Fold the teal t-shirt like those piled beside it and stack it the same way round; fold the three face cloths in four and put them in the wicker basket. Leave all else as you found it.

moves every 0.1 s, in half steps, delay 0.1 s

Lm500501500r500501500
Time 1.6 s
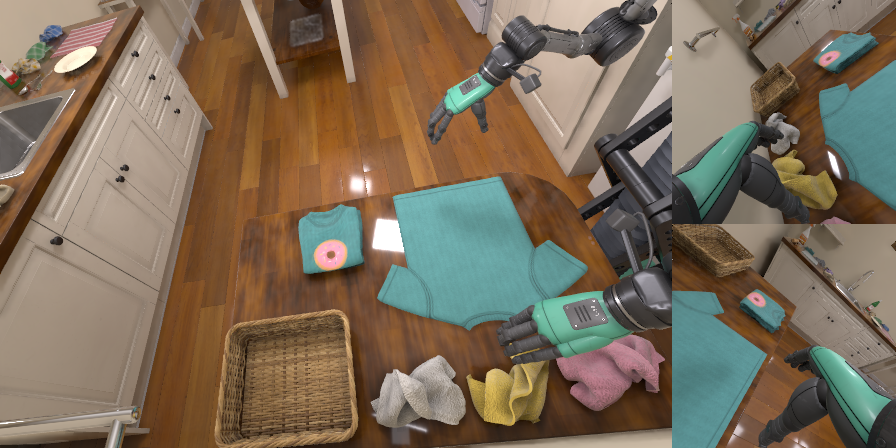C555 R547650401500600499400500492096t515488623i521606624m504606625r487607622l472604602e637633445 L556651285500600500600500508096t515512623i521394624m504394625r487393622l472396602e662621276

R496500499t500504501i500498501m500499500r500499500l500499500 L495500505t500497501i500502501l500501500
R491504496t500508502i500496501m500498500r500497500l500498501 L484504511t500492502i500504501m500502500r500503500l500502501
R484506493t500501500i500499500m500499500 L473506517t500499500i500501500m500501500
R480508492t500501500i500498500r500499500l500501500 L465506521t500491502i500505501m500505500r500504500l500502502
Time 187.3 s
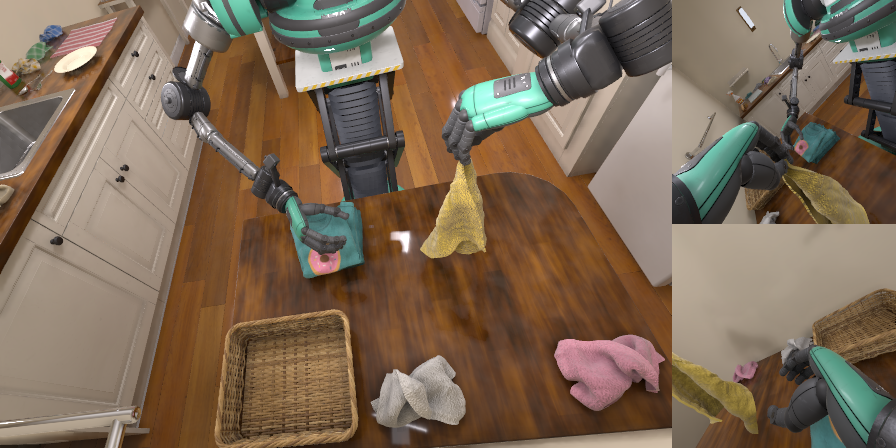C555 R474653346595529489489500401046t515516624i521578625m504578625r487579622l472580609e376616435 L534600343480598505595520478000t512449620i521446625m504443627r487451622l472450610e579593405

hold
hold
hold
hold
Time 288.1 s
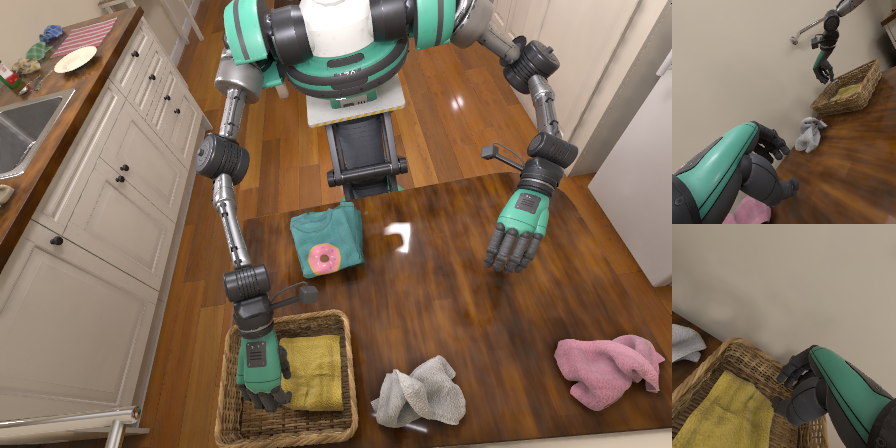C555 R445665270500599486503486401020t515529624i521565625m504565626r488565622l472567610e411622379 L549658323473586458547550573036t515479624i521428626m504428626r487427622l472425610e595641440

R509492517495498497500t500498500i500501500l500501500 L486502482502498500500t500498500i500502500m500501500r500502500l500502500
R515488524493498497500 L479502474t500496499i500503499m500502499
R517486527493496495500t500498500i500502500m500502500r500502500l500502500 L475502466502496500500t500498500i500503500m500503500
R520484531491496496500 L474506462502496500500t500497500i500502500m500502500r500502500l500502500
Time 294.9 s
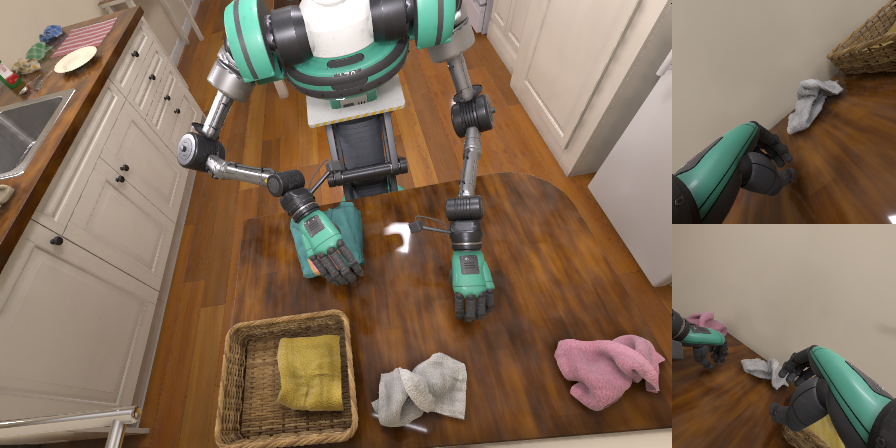C555 R480656325539586467531454417039t515520624i521574626m504574626r487574622l473577610e382637406 L534688308498593463504537593008t515464624i521441626m504442625r487441622l472440610e561661428

R510504510502496498500 L528500550502484500500
R510504510 L528500548500484500500
R510504510500496500500 L529500547500482500500
R508504511500496500500 L527500546500484500500e500508543
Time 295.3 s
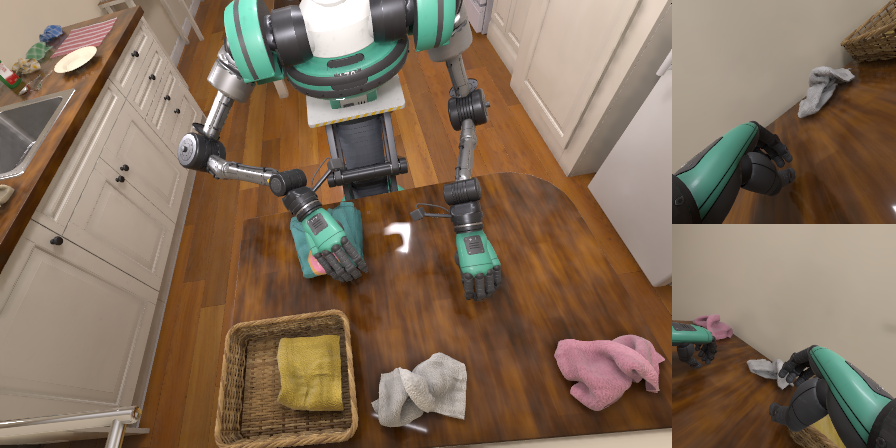C555 R482657327540586469533455417039t515520624i521574626m504574626r487574622l473577610e382638407 L540688319503593463492537592008t515464624i521441626m504442625r487441622l472440610e561665439

R508504511502496498500 L527500544502484500500e502504540
R508504511502496498500 L526500542502484500500
R508504511 L524500540500486500500
R508504511500498498500 L521502537500486500500
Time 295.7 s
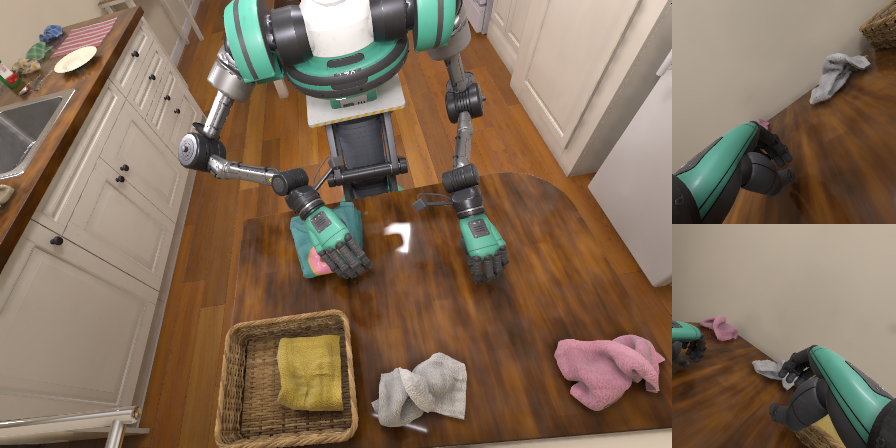C555 R484658329542586470535455418039t515520624i521574626m504574626r487574622l473577610e382638407 L546687328507593464481537591008t515464624i521441626m504442625r487441622l472440610e561666448

R508504509500498498500 L521500535500486500500
R507502507502496500500 L521500533500488498500
R505502507 L518500529500490498500
R503502506500498498500 L517500525502490500500
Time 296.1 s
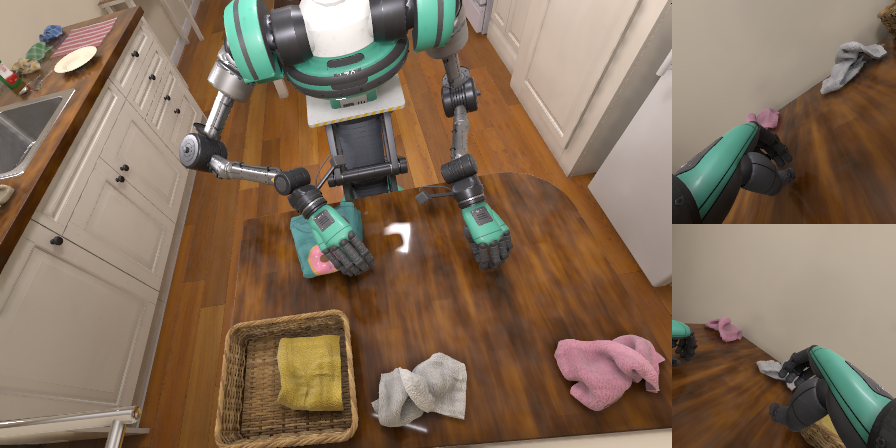C555 R485659331543586472536455418039t515520624i521574626m504574626r487574622l473577610e382639407 L551688335511593464473538589008t515464624i521441626m504442625r487441622l472440610e559667456

R503502506500498498500 L514500522502492500500
R503500504 L511500516500494500500
L506500509
hold
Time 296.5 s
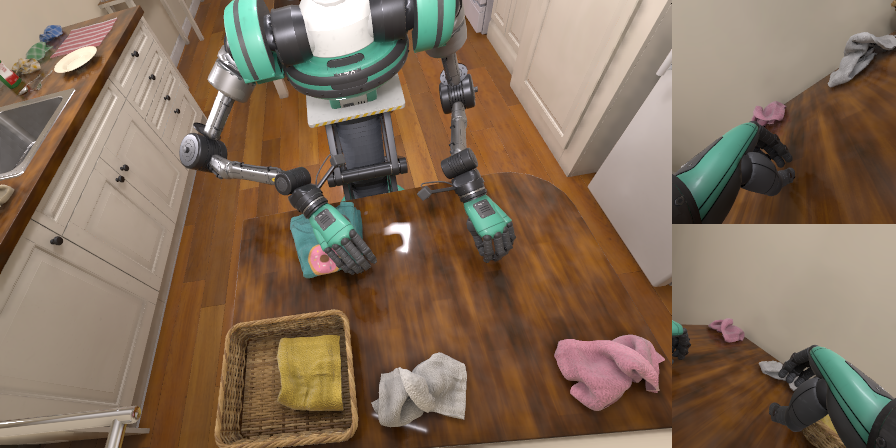C555 R486659332544585472537455419039t515520624i521574626m504574626r487574622l473577610e382639408 L554688340513593465468537587008t515464624i521441626m504442625r487441622l472440610e558667460

R500500500
hold
L497498496t500502500i500499500m500499500r500499500l501499500
R499498496500500502500 L494494489500504500500
R497496494500502502500 L490490480502508500500t500503500i500498500m500498500r500498500l500497500
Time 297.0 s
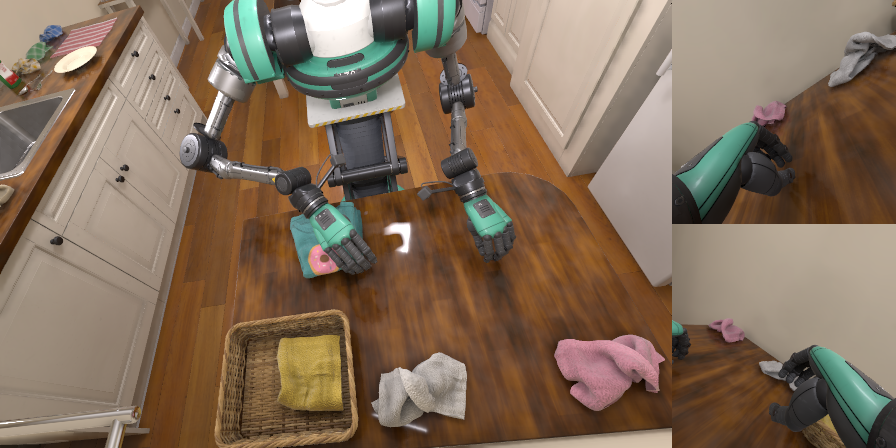C555 R486659332544585472537455419039t515520624i521574626m504574626r487574622l473577610e382639408 L553687339512593465469537587009t515465624i521441626m504441625r487441622l472439610e558667460

R494496491501502504500 L487488474502512500500
R494496491501502504500 L484486469500512500500t500503500i500497500m500497500r500497500l500497500
R494496489503502504500 L481486467500514500500
R494494489503504504500 L479486463502516500500t500503500i500497500m500496500r500496500l500497500
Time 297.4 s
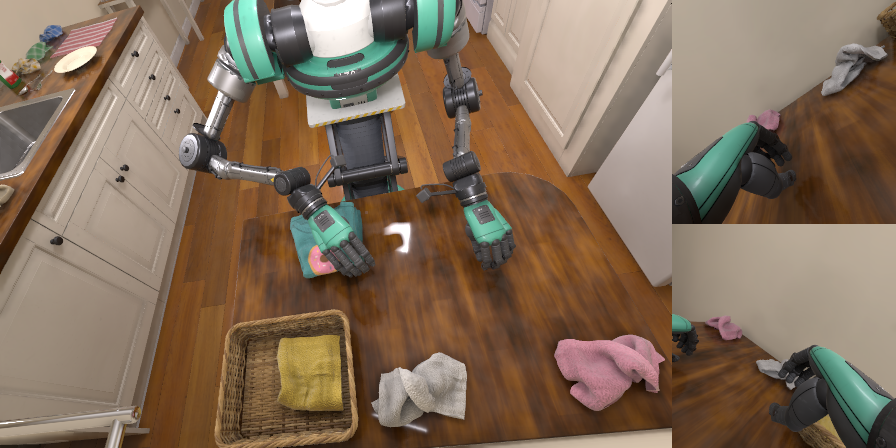C555 R485659330542587472537456418039t515520624i521574626m504574626r487574622l473577610e382638406 L550685333510593465476537590015t515468624i521439626m504439625r487438622l472436610e560666455

R493494487501504506500 L478484459502516502500
R493494485501504506500 L477482456500516502500t500503500i500497500m500496500r500496500l500496500
R491494485501504506500 L475482454500518500500t500503500i500497500
R491492485501504506500 L472482452500520500500t500504500i500496500m500497500r500497500l500497500
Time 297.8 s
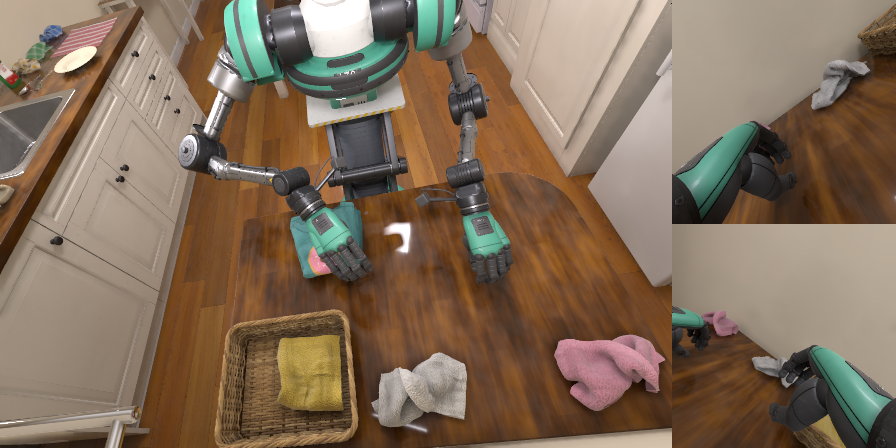C555 R483658327538589473536459416039t515520624i521574626m504574626r487574622l473577610e383637404 L545682324505594465487535593021t515471624i521436626m504435625r487434622l473433610e562665445

R491492485501504506500 L471484453502522502500m500497500r500497500l500497500
R493492483503504506500 L470484451502520502500t500503500i500497500m500497500r500497500l500497500
R493492483503504506500 L470486449502520500500t500503500i500497500m500497500r500497500l500497500
R491494483501504506500 L470486449502522500500t500504500i500497500m500497500r500497500l500497500
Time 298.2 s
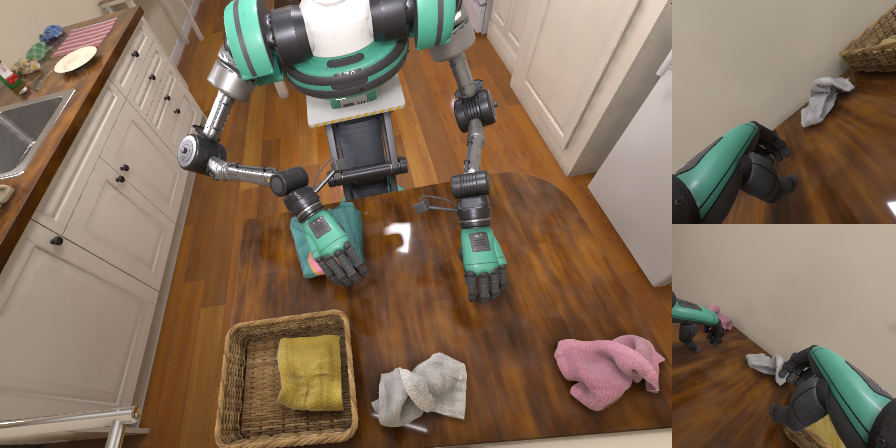C555 R481656324533590473535462415039t515520624i521574626m504574626r487574622l473577610e384636402 L539679314500594466501534594028t515475624i521432626m504431625r487431622l473429610e564662433

R491494483502504508500 L470486451504522499500i500497500m500497500r500497500l500497500
R491494483 L468486451504522499500t500503500i500497500m500497500r500497500l500497500
R491492485501504506500 L468488451504522499500t500503500i500497500l500497500
R491492485501504506500 L469490453504522499500t500504500i500497500m500497500r500497500l500497500
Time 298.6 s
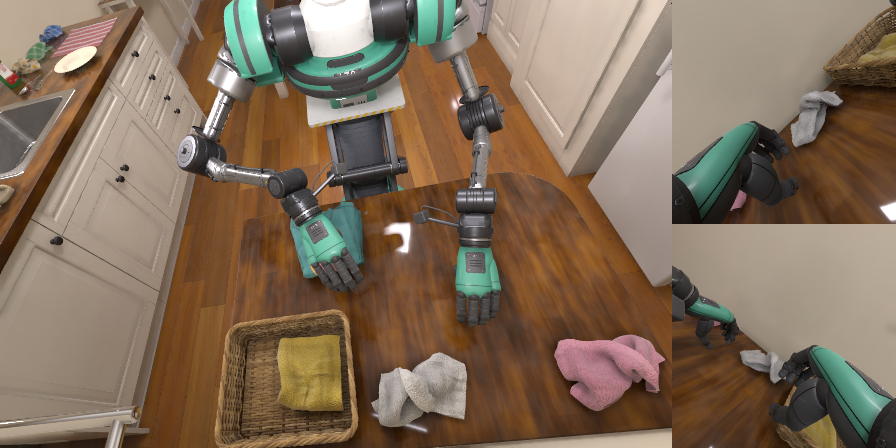C555 R479655320528592473535464413039t515520624i521574626m504574626r487574622l473577610e386634400 L532676303496595470517531594036t515478624i521428626m504428625r487427622l473425610e564657421

R493494485503504506500e503486485 L469490455504520499500t500503500
R493494485503502506500e504486487 L471490457504518501500t500503500i500497500m500497500r500497500l500497499
R493494487501502506500e504492489 L472492461504518499500
R494494489501504506500 L475492464504516499500t500502500i500498500m500498500r500498500l500498500
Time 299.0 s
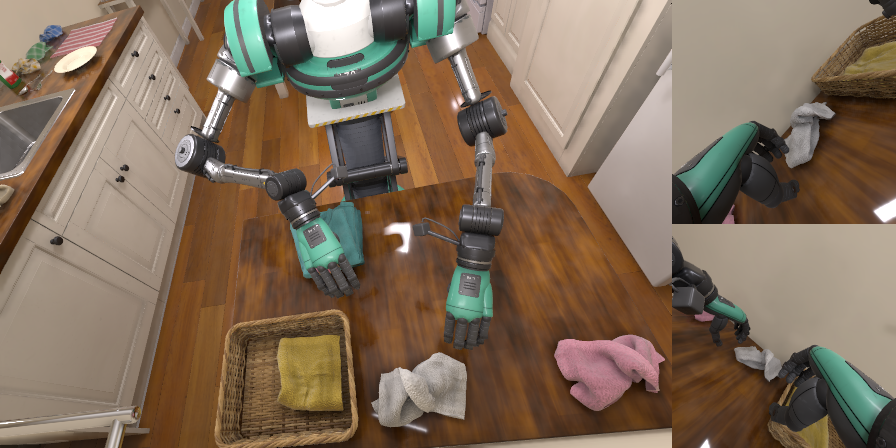C555 R477654317524594474534467412039t515520624i521574626m504574626r487574622l473577610e387632397 L526674294492596474530527591042t515482624i521425626m504425625r487424622l473422609e561650409

R494496491 L477496468504514499500
R494494491501502504500 L478492472502514500500t500502500i500499500m500498500r500498500l500499500
R495496493 L481496477502512500500i500499500m500499500l500499500
R497496494500502502500 L486496482502508500500
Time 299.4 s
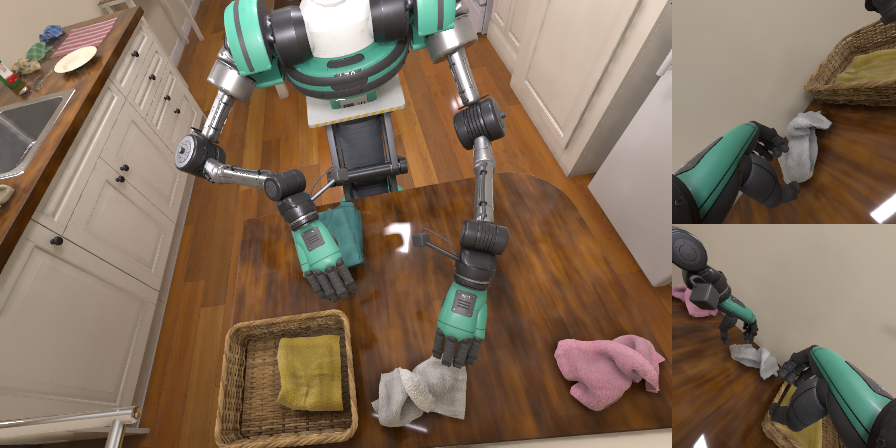C555 R476653315520595475534469411039t515520624i521574626m504574626r487574622l473577610e388631395 L520673287490597478540524588046t514483624i521423626m504423625r487422622l473421609e557643400

L494498491
hold
hold
hold
hold
